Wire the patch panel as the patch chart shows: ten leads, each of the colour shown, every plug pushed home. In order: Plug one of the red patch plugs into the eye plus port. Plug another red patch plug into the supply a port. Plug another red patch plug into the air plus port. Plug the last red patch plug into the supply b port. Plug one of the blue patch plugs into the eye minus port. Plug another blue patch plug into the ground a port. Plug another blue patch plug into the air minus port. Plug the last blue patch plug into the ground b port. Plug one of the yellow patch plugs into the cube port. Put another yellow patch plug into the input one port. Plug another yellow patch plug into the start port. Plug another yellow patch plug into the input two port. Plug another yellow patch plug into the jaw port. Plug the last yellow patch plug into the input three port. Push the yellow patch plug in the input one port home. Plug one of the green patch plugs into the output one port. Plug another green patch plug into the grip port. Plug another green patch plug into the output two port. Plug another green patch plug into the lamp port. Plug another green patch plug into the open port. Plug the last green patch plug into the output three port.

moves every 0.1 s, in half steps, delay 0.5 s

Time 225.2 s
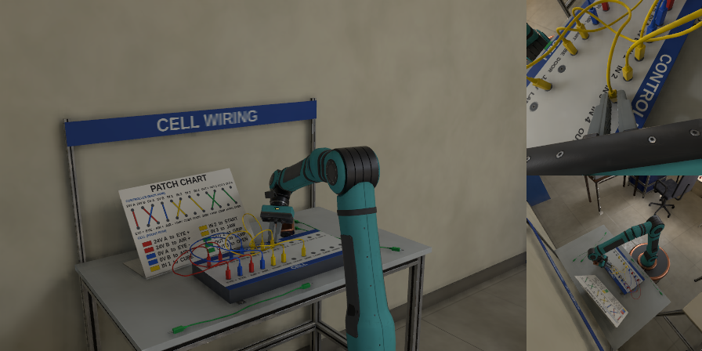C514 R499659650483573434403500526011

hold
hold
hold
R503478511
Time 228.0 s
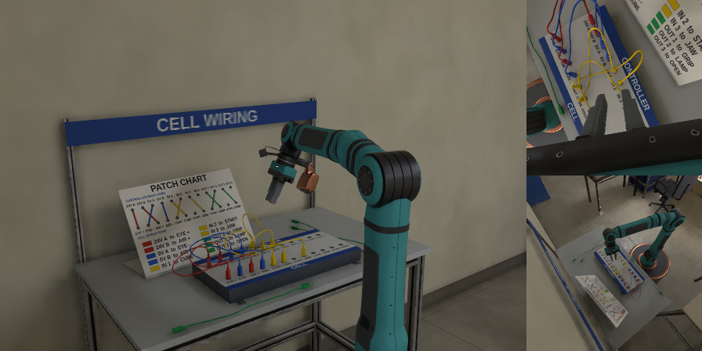C514 R497624643461591484462500593023

R473586486
R474580489
R477570491
R482554491
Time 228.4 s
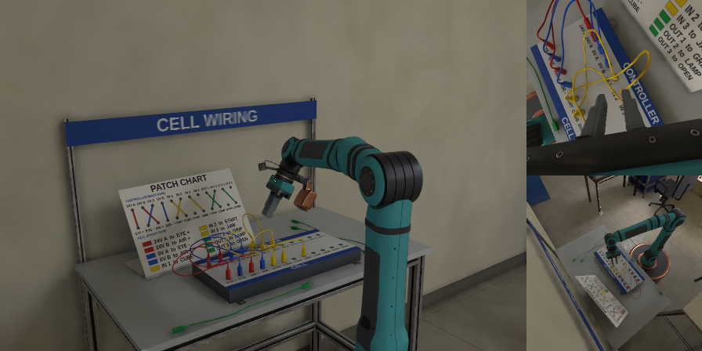C514 R492638641453587484467500594023

R485542493
R486532492
R484526492
R479524492
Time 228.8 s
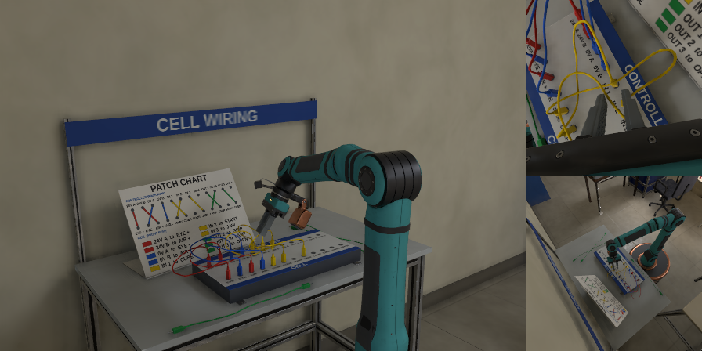C514 R488651639452586484467500594023

R479520492
R485514493
hold
hold
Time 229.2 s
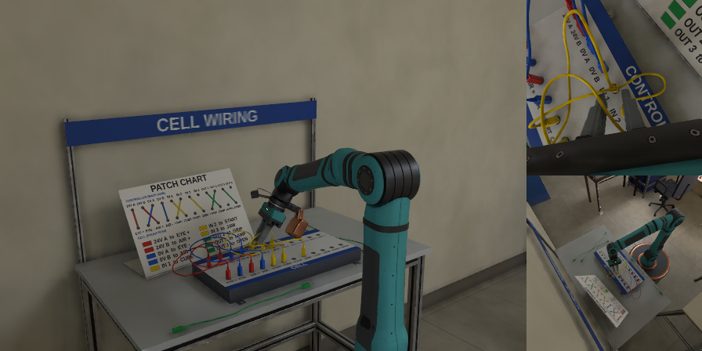C514 R485656638452586484467500594023

hold
hold
hold
hold
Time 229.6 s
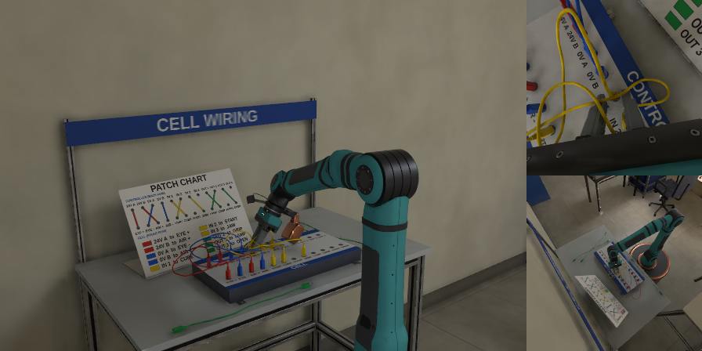C514 R483659638453587484467500594023

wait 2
R501498498500500500490
R501498498500500500490
R501498498500500500490
R499498497500500500494
R499498497500500500494
R499498497500500500494
R499498497500500500495
